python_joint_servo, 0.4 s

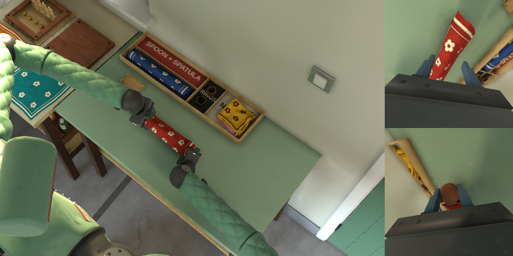R joints 53 44 -92 122 4 -62 1, 656 -52 39, 70 28 -66, -68 0 -73, 40. L joints 68 52 -93 123 52 -73 1, 644 176 85, 28 -6 -96, 94 25 25, 65. Torso joints 735. Base. Camera 16 -562 1809, 36 30 -88, 64 -77 0
right.servo_j([0.924, 0.766, -1.602, 2.134, 0.074, -1.086, 0.010])
right.gripper.move(0.040)
left.servo_j([1.184, 0.912, -1.624, 2.149, 0.901, -1.270, 0.009])
left.gripper.move(0.065)
torso.move(0.735)
base.move(0.000, 0.000, 0.000)

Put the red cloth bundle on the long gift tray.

right.servo_j([0.924, 0.766, -1.601, 2.134, 0.073, -1.084, 0.012])
right.gripper.move(0.000)
left.servo_j([1.164, 0.959, -1.553, 2.130, 1.042, -1.251, 0.146])
left.gripper.move(0.062)
